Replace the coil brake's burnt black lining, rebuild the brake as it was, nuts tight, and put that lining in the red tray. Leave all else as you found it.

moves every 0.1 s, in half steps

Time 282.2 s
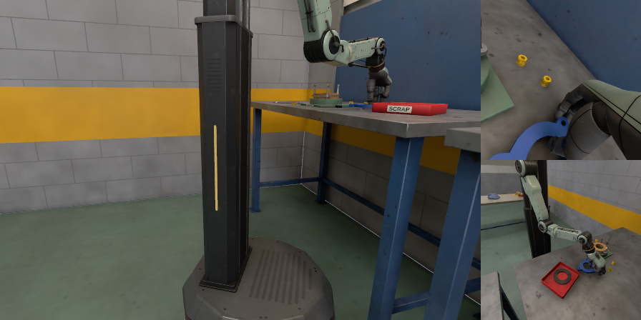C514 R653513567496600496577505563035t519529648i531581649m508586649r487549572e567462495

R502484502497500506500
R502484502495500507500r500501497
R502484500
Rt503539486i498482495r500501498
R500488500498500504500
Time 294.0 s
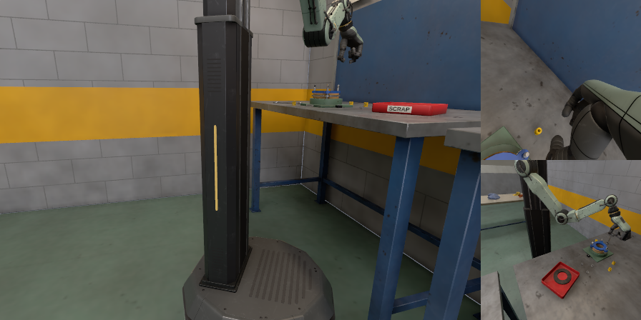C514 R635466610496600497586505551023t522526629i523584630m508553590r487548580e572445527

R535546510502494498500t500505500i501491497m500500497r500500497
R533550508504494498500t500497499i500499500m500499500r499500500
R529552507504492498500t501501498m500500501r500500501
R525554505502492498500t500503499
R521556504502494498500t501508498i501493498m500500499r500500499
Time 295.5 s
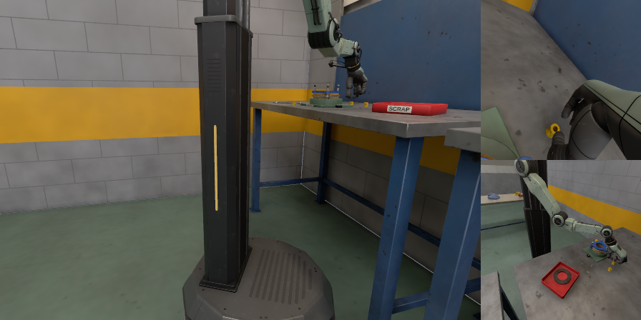C514 R647510613499600500574501567016t522532629i523581630m508552590r486548580e575447521

hold
hold
hold
R498510500
R498520502
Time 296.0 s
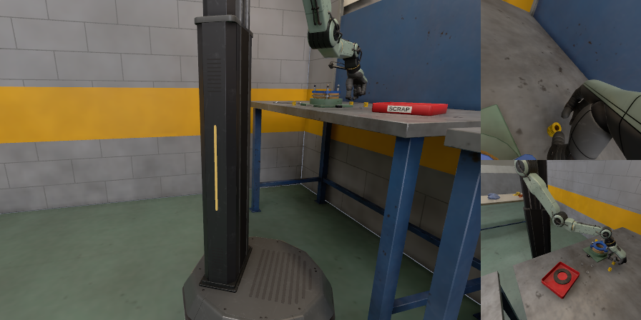C514 R646512613500600500574500567016t522532629i523581630m508552590r486548580e575447521

R498520502
R500514500
R500514498
R500514500
R500508500
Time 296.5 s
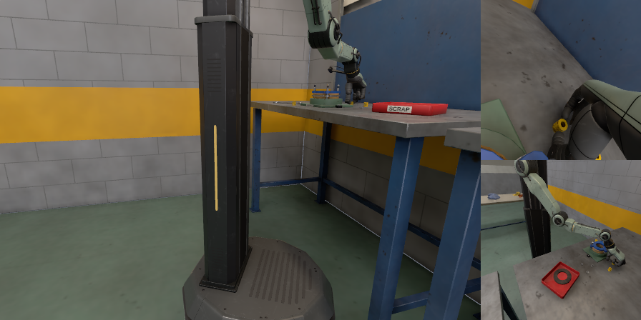C514 R646516613500600500574500567016t522532629i523581630m508552590r486548580e575446522

hold
hold
Rt500504500i500497500
Rt500505500i501495500
hold
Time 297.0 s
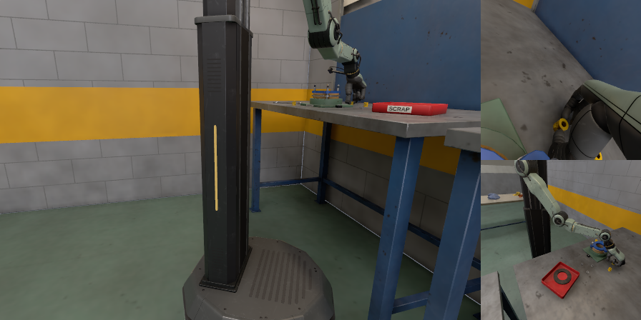C514 R646517613500600500574500567011t522535629i523578630m508552590r486548580e575446522

Ri501495500
Rt500501500i500495500
Rt500501500i500495500
Rt500498500i500499500
Rt500501499i500498499m500500499r500500498
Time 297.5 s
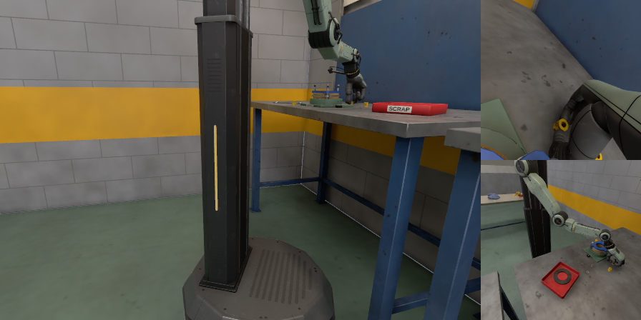C514 R646517613500600500574500567009t522535629i524574631m508552590r486548580e575446522

Rt501505497i501496497m500499496r500500496
Rt501507497i501495497
R500496500m500500496r500500496
R500490500t500506498i501494498m500500496r500500497
R500484500m500500496r500500497
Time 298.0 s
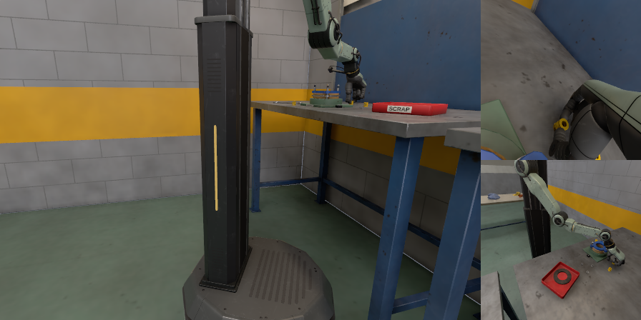C514 R646515613500600500574500567005t522538628i524573630m508552583r486548574e575447522

R500478500i501493498m500500496r500501497
R498470498500498500500t501506498m500500496r500501497
R494460499
R485448496498498500500m500500497r500501497
R475436493498496500500
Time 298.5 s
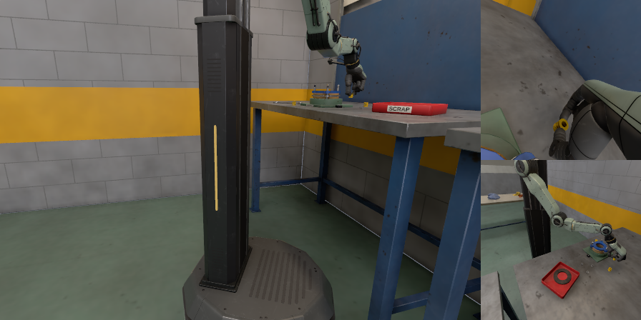C514 R644504613500600500573500569005t523538628i524572630m508552578r486550570e574448520

R462428488m500501498r500501498
R454422483500498500500m500502498r500501498
R448422482500496500500
R448424484498496502500
R450444484498496502500
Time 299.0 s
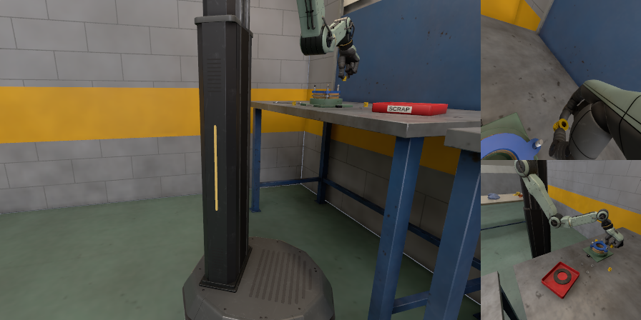C514 R631483608501600501571499571006t523538628i524572630m508554576r486551567e567453516

R454476485498494502500
R464508488498494502500
R483526494
R496532498
R500526500
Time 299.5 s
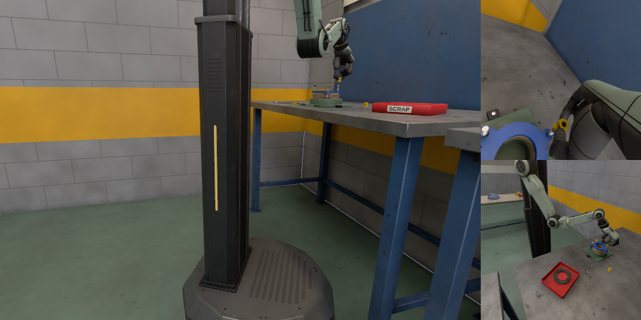C514 R625487606500600500568500573006t523538628i524572630m508554576r486551567e563457513

R500516500
hold
hold
hold
R500502500
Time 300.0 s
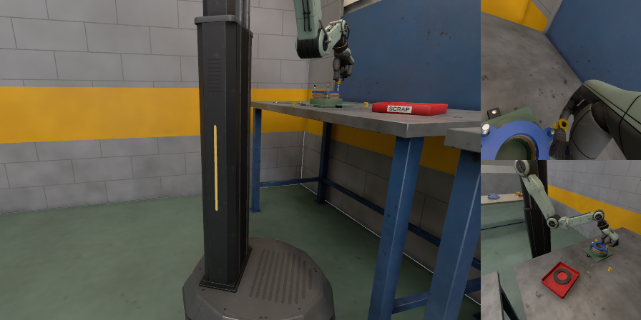C514 R624488606500600500568500573006t523538628i524572630m508554576r486551567e563457512

R500504500
R500506500
R500506500
R500506498
R500508498
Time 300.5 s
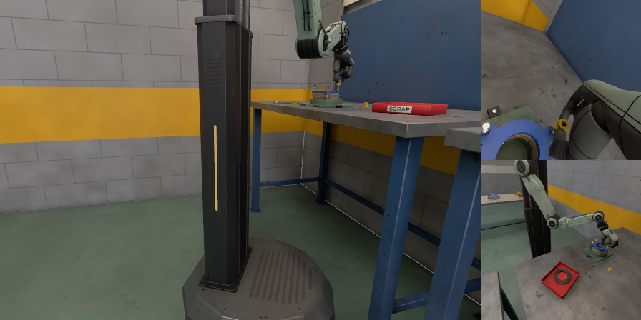C514 R624490606500600500568500573006t523538628i524572630m508554576r486551567e563457512

R500508500
R500506500
hold
hold
R500500500t500506498i501493496r500501500
hold
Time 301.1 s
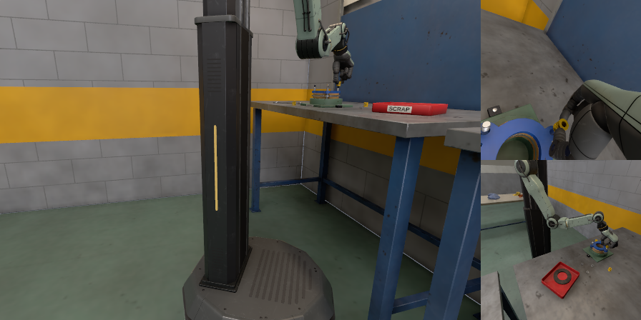C514 R625491606500600500568500573006t523538628i524572630m508554576r486551567e562457511

hold
R500504500
R500508500
R500512498
R500514498
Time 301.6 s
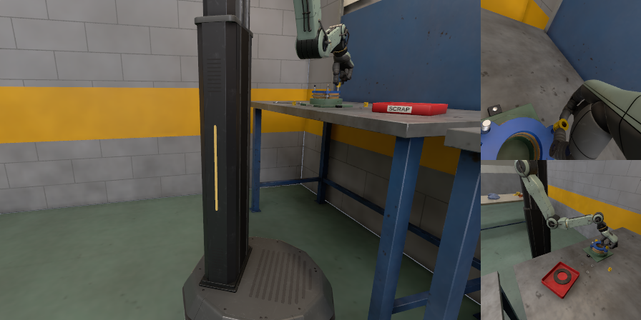C514 R625493606500600500568500573006t522538628i524572630m508554576r486552567e562457511

R500516500
R500516500
R500514500
R500510500
hold
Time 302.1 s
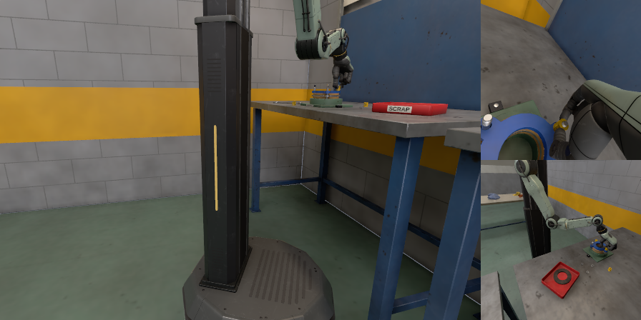C514 R625497606500600500568500573006t522538628i524572630m508554576r486552567e562458510

hold
Rt500505499i501495498
Rt500502499i500498499
Rt500499500i500501500
hold
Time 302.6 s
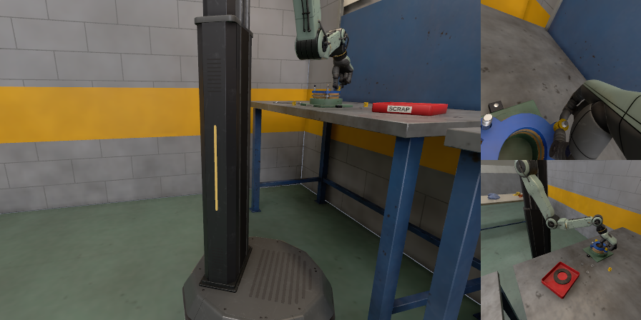C514 R625497606500600500568500573008t522537628i524573630m508554576r486552567e562458510

Rt500499500i500501500
Rt500499500
Rt500496500i499503499
Rt500493500i499508499m500499504r500498503
Ri499507500m500499507r500497507
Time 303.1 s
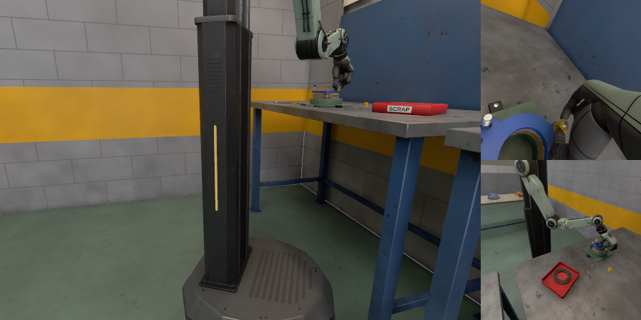C514 R625497606500600500568500573014t522532628i523577630m508553577r486552568e562458510

Rt500498500m500500507r500497508
R500498500t500501500m500500507r500498507
R500488500m500500507r500500505
R500476500r500500504
R500470500m500500503
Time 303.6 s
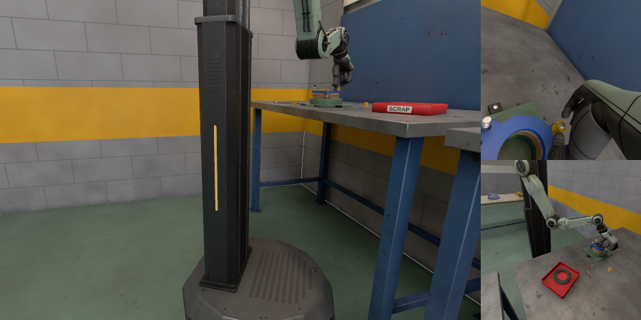C514 R625494606500600500568500573018t522530628i523582630m508553588r486549578e562458511

R498470498500498500500
R496464500500496500500
R488462503500494500500
R465472508500492500500
R439488515498488500500
